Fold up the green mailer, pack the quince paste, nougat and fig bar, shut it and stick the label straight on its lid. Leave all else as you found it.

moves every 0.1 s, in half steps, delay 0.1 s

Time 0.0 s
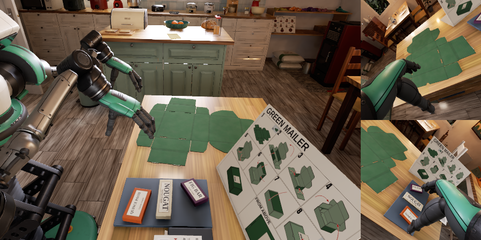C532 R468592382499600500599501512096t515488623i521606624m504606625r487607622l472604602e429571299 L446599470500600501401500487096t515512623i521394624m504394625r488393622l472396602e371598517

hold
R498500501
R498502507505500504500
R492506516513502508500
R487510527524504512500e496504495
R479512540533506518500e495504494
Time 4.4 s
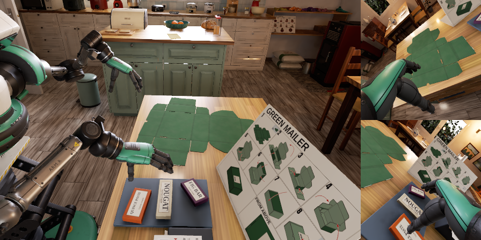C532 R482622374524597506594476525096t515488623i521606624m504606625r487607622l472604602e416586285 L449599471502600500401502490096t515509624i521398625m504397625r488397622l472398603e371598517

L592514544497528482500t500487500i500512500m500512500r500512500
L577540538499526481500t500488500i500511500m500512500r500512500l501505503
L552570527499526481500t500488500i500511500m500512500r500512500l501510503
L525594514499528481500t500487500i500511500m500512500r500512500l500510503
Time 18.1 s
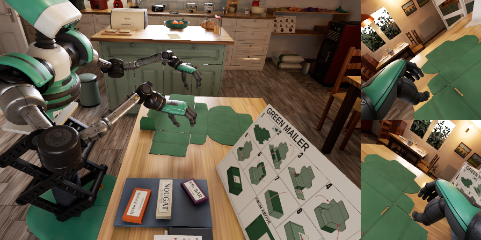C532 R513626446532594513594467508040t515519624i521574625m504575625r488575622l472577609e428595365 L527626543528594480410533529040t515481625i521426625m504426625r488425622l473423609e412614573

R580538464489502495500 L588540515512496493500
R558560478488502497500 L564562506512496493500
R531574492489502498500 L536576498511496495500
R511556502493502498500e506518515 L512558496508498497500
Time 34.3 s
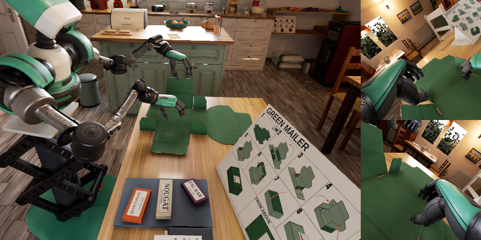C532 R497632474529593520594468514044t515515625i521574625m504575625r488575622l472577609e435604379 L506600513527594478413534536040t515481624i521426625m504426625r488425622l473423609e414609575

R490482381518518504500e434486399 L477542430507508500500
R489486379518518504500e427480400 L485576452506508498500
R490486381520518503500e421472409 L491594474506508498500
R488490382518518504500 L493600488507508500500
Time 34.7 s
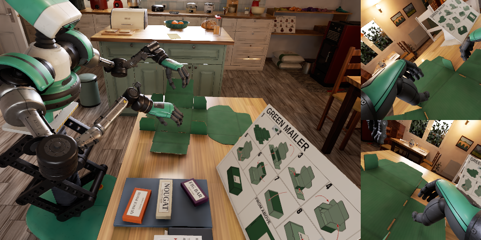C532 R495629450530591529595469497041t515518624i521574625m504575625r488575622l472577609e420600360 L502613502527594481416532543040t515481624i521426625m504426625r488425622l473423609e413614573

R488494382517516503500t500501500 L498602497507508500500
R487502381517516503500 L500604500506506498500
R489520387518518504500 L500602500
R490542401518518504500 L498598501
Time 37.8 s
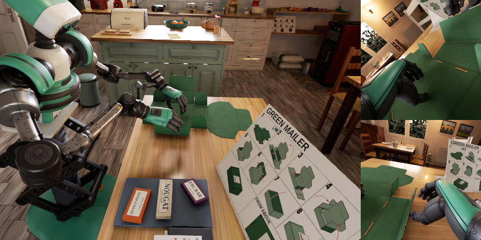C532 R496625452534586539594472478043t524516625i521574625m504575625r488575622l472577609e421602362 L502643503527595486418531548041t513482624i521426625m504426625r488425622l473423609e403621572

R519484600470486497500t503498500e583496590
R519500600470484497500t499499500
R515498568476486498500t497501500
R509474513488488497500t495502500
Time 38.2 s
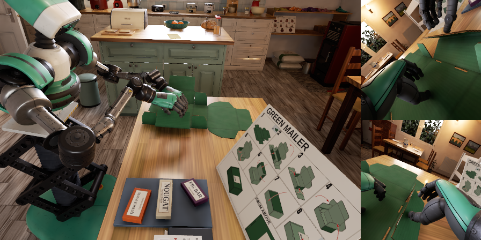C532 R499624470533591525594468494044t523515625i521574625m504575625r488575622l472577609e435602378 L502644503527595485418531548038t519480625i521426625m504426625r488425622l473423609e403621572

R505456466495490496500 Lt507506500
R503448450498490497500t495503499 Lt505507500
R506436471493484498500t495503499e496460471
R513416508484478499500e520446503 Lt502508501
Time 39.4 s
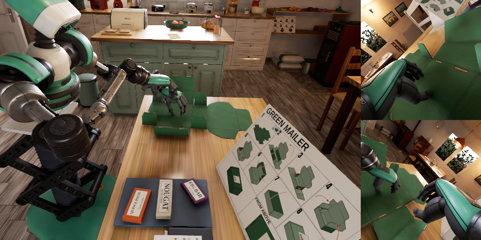C532 R485607467530594512577468556023t515529624i521566625m504568625r488568622l472570609e432588367 L502644501527595484418531548038t519479625i521426625m504426625r488425622l473423609e403622572

R457514502483468497500 Lt494510500
R456516500482466499500 Lt494511500
R455516503482466499500e490484483 Lt493511500
R455516503482468496500
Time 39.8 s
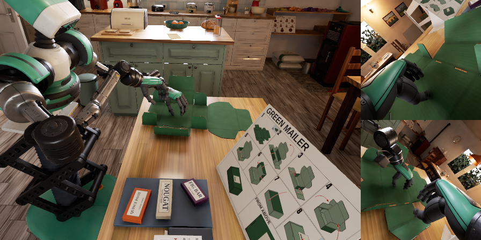C532 R477610467530595508563474573026t515526624i521567625m504567625r488568622l472570609e429586363 L502644501527595484418531548039t518480624i521426625m504426625r488425622l473423609e403622572

R456518505482468496500 Lt493511500
R457520502482466499500 Lt492511500
R460522502482466499500
R461526501483466497500
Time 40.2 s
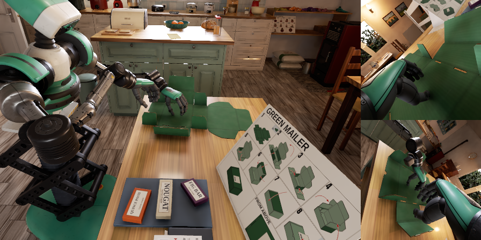C532 R467614467532595503543483589026t515526624i521567625m504567625r488568622l472570609e428585362 L502644501527595484418531548039t516480624i521426625m504426625r488425622l473423609e403622572

R470534502482468496500 Lt492511500
R484542502482468496500
R498546501482466499500
R513548501482466499500 Lt492511501
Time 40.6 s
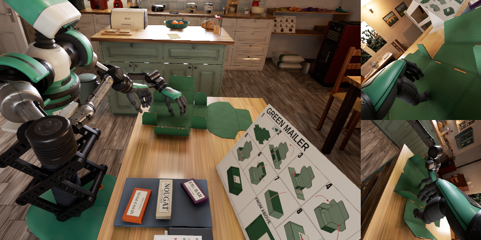C532 R463623467534594498517495598026t515526624i521567625m504567625r488568622l472570609e428585362 L502644501527595484418531548039t515480624i521426625m504426625r488425622l473423609e403622572

R516538501486474498500
hold
hold
R501500502500500500500
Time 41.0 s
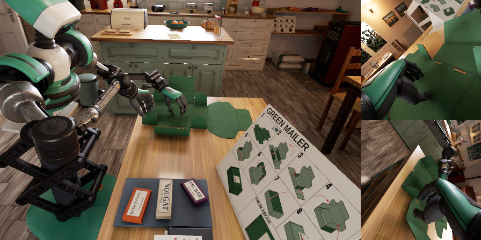C532 R465626467536593497509500600026t515526624i521567625m504567625r488568622l472570609e429586363 L502643501527595484418531548039t515480625i521426625m504426625r488425622l473423609e403622572

hold
R504502509 L503510508
R506502525 L504490512t494511500
R505500538e528498532 L504482519502508499500
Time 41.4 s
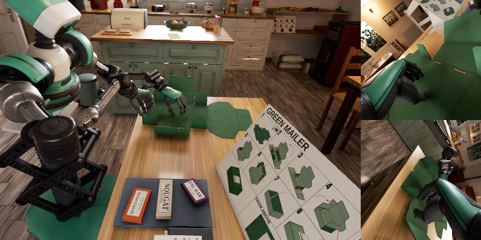C532 R465626469536593497509500600026t515526624i521567625m504567625r488568622l472570609e430587364 L502643502526595485418530548043t511484625i521426625m504426625r488425622l473423609e403621572

R505498544e529496536 L502486526499520498500
R503498542500502500500 L500494530499530498500t504494499
R502500540 L500498530500532500500t506491499
R500502530 L501500529500532500500t506491500
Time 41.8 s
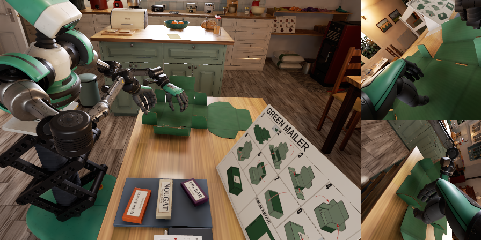C532 R466626478535594497510500600026t515526624i521567625m504567625r488568622l472570609e436586372 L502641507523595480428531562044t512485624i521426625m504426625r488425622l473423609e403615577

R502500516 L501500529500534500500
R501500504 L499510523500526500500
L500526510499514498500
L498530501
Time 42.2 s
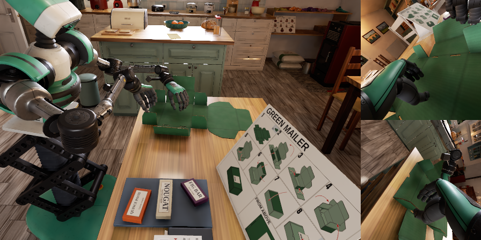C532 R466626480535593497510500600026t515526624i521568625m504567625r488568622l472570609e437587374 L502644511520595476440531573039t515480624i521426625m504426625r488425622l473423609e404614578

hold
L499518498
Lt500503500
Lt500504500
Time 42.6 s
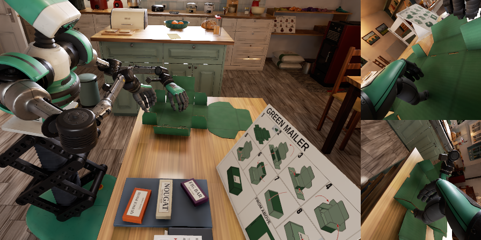C532 R466626480536593497510500600026t515526624i521568625m504567625r488568622l472570609e437587374 L502644512520595476440531574037t515478624i521426625m504426625r488425622l473423609e404614578

hold
R502500499 Lt499505501
Lt499506501
R502500499 Lt499506502
R502500499 Lt499507502
hold
Lt500508501
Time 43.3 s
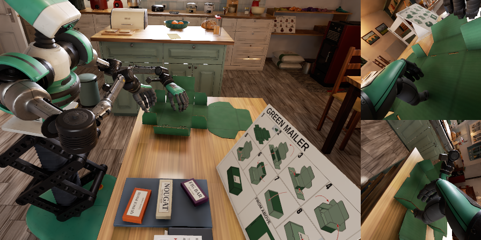C532 R466626479536593497510500600026t515526624i521568625m504567625r488568622l472570609e437587374 L502644512520595476440531574037t515479624i521426625m504426625r488425622l473423609e404614578

R504504499t500501500i500498500m500498500r500497500l500497500 L500520497
R514518499501500504500t500504500i500496500m500496500r500496500l500496500 L500526497500506500500t500508501
R524534500501500509500i500496500m500496500r500495500l500495500 L499532498500512500500t500508501
R526544501500500507500i500495500m500496500r500495500l500495500 L498532497500516503500t499509501
R522544499t500503500i500495500m500496500r500495500l500495500 L499532496500516503500
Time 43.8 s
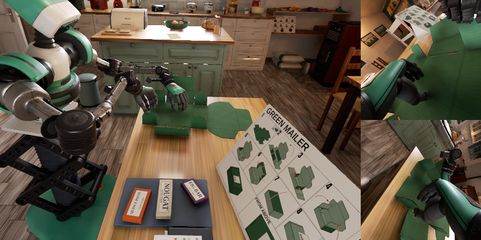C532 R468630479532595497510499600019t515530624i521564625m504564625r488564622l472565609e437589374 L501644512519595476444531577036t516477624i521426625m504426625r488425622l473423609e405614577

R514530499i500495500m500496500r500495500l500495500 L498530494498516501500t499512502
Rt499503500i500495500m500495500r500495500l500494500 L496530495500516500500
Rt499503500i500495500m500495500r500495500l500494500 L496530495500518500500t498513502
Rt500503500i500495500m500495500r500495500l500494500 L499530496498516501500t498515502
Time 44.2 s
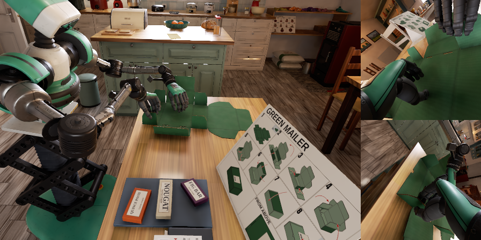C532 R470635479532595497510500600011t515532624i521558625m504558625r488558622l472559609e436591374 L501644511516595474453530583035t516477624i521426625m504426625r488425622l473423609e408615575

Rt500504500i500495500m500495500r500495500l501495500 L499530496498510501500t498516502
Rt500504500i500495500m500495500r500495500 L499532496498504501500
Rt500504500i500496500m500496500r500497500 L499532498t498517501
R503502500500500503500t500501500i500498499m500499500r500498500 Lt498517501
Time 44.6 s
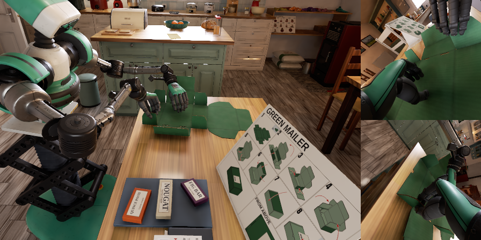C532 R470635479532595497510500600002t515536624i521553626m504552625r488552622l473553609e436591374 L501644511514595473458531585036t515478624i521426625m504426625r488425622l473423609e409615574

R510500500499500513500t501512496i499493497m500498498r500496500l500496500 Lt498518501
R520496500502500523500t503525489i499487493m500495496
R527494500504500532500t505533483i498482491m501492495 Lt498519501
R530494500503500538500r501494497
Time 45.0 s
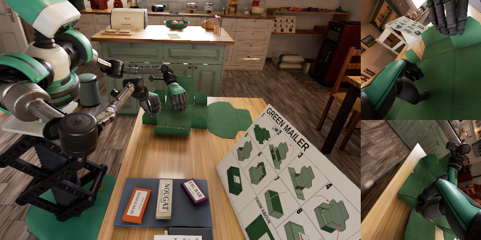C532 R471635479522598498510500600000t515538624i521552625m504551624r487550623l473549610e437590376 L501644511514595473458531585036t515478624i521426625m504426625r488425622l473423609e409615574

R533496501505500541500t503531484i497481491r502492496 Lt498520500
R533496501505500541500
R532500499503500538500 Lt498521500
R529504499502502533500r501494497
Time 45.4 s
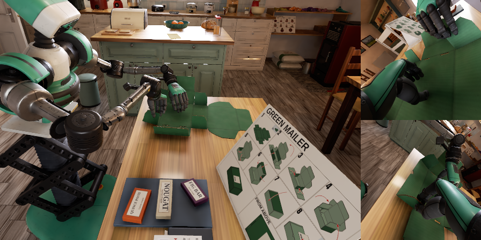C532 R476633479491600501509499600000t517539623i522551625m505551624r488549622l473549609e440592382 L501644511514595473458531585037t515478624i521426625m504426625r488425622l473423609e409615574

R529506499502502530500e514502529 Lt498521501
R529508499502502530500
R537514500500500524500
R546522499500500520500 L500532500
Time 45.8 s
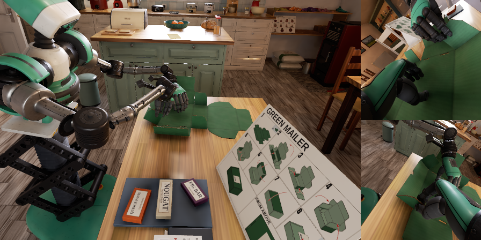C532 R480633479471596504509499600000t517539623i522551625m505551624r487549622l473549609e443593388 L501644511515595473458531585038t515479624i521426625m504426625r488425622l473423609e409615574

R549530499500502517500 Lt499521500
R546538496499502516500t501530485m499493497r502492496
R541544495498502514500 Lt500522500
R534546495498500511500t500523490i497486494m500494498r501493496 Lt500521501
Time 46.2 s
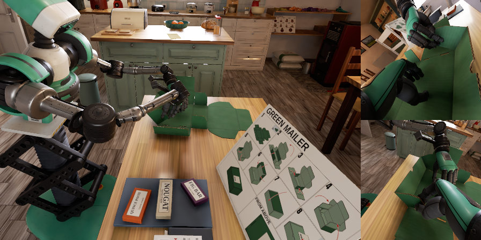C532 R487636478461592505509499600000t517539623i522551625m505551625r487550623l473549609e445594398 L501644510515595473458531585038t514479623i521426625m504426625r488425622l473423609e409615574

R518528497t500508497i499495498m501498499r500498499
R500508500498500497500t500499500i501500500m501501500r500501500
R484490502496502491500i503501500m501502499r500502500l500502500 Lt500520501
R473478500497502485500t500499500i501502500m501503500r500503500l500503500
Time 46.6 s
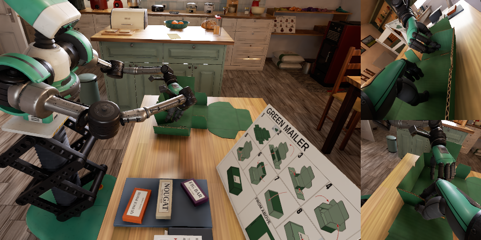C532 R489638478459591505509499600000t517537624i522552626m505552625r487550622l473549609e445595398 L501644510514595473458531585039t515480623i521426625m504426625r488425622l473423609e409615574

R473456497497500482500t500499500i501502500m501503500r500504500l500504500e492476449
R483432497497500482500t499495500i501509500m500507500r500507500l500506500
R515424497497500482500t498488500i500515500m499512500r501512500l500518500
R546434496497500482500t498488501i499514500m499513501r500517500l500514500 Lt499519501
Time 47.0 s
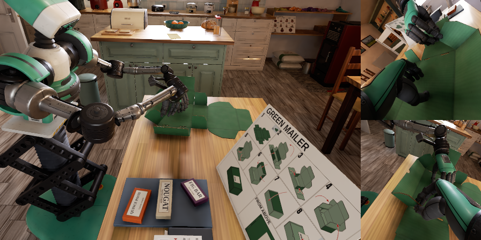C532 R484628477471596503510500600009t517534624i523558626m506557624r487556622l473554609e444589390 L501644510515595473458531585039t516480623i521426625m504426625r488425622l473423609e409615574

R581458496499500481500t499492501m499509501r500512499l500510500
R601480493497500480500i499503500l500507500
R610498492497500480500t500499500m499502500
R609504493496500478500
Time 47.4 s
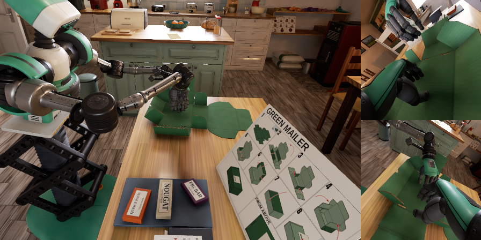C532 R501619476484599502510500600030t516524625i522569626m505568625r487569621l473569610e447583400 L501644510514595473458531585038t515479623i521426625m504426625r488425622l473423609e409615574

R599522493496500478500t499500500
R584534493497500480500
R552532497499500486500
Lt499519502
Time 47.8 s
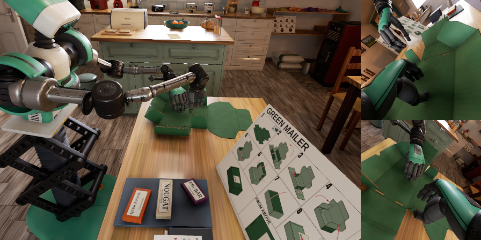C532 R520623474498600501510500600030t515524625i521570626m504569625r487570621l472572610e449581412 L501644511514595473458531585038t515479623i521426625m504426625r488425622l473423609e409615574

R507508500
hold
hold
hold
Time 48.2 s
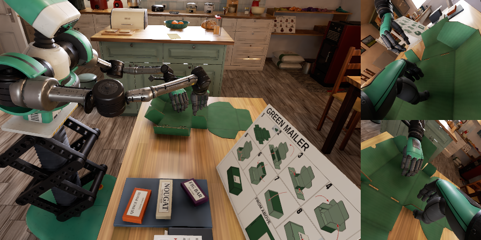C532 R521624474500600501510499600030t515524625i521570626m504569625r487570621l473572610e449581412 L501644511514595473458531585038t515479625i521426625m504426625r488425622l473423609e409615574

Lt499520500
R505504504
hold
R505504504
Lt498521500
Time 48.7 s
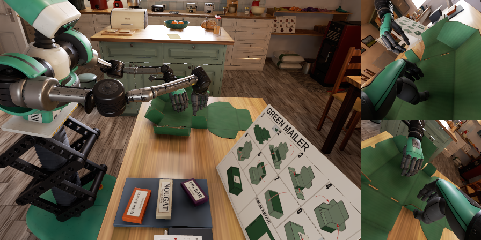C532 R521625474500600501510499600030t515524625i521570626m504569625r487570621l473572610e449581413 L501644511514595473458531585038t516479624i521426625m504426625r488425622l473423609e409615574

hold
hold
R504522495t500506500i500494500m500495500r500495500l500495500 Lt498521500
R505542486e498512484
R503554488t500506500i500494500m500495500l500495500e498518487
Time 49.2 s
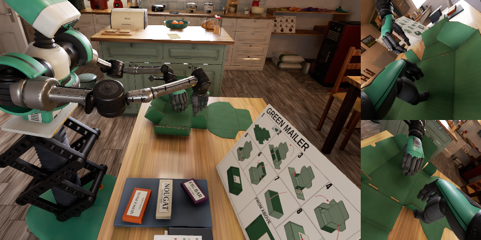C532 R521630472500600500510500600021t515529625i521565626m504565625r487565621l472567610e449583411 L501644510514595473458531585038t515479624i521426625m504426625r488425622l473423609e409615574

R504548495499500498500t500505500i500493500m500495500r500495500l500494500
R504532502t500504500i500494500m500495500r500495500l500494500
Rt500505500i500493500m500495500l500494500 Lt498521500
Rt500505500i500493500m500495500r500495500l500494500
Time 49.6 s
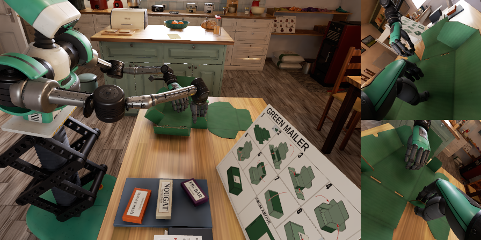C532 R521635472501600500510500600011t515533625i521558626m504560625r487561621l472561610e448585411 L501644510514595473458531585038t515479624i521426625m504426625r488425622l473423609e409615574

Rt500505500i500493500m500495500r500495500l500494500
Rt500505500i500494499m500495500r500495500l500494500
Rt500505500i499497499m500494500r500495500l500495499
Rt500502499i499496499m500499500r500494500l500496499
